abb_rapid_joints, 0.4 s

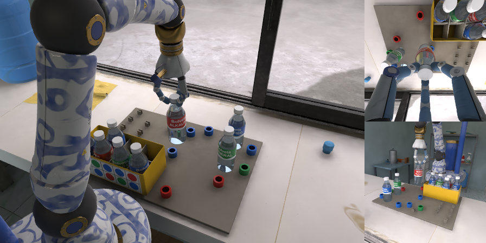R joints 15 12 33 101 -7 68 -56, 465 99 277, 1 0 -100, 23 97 0, 24, tips 0 -20 146, 18 11 146, -16 9 146. Torso joints 589. Base. Camera -18 -388 748, 56 54 -63, 67 -74 -3
MoveAbsJ [14.6,12.5,32.9,100.7,-7.5,68.2,-56.0], vmax, fine, tool0;
g_MoveTo 24.4;
Set_thumb [0.0,-20.5,146.1];
Set_index [18.3,10.6,146.5];
Set_middle [-16.4,9.4,146.2];
Set_torso [588.5];
Set_base [0.0,0.0,0.0];

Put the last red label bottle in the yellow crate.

MoveAbsJ [13.2,0.8,35.2,109.2,-0.5,69.8,-54.3], vmax, fine, tool0;
g_MoveTo 9.7;
Set_thumb [0.0,-4.5,138.6];
Set_index [-2.1,-1.6,135.0];
Set_middle [3.9,-2.1,133.9];
Set_base [0.0,0.1,0.0];
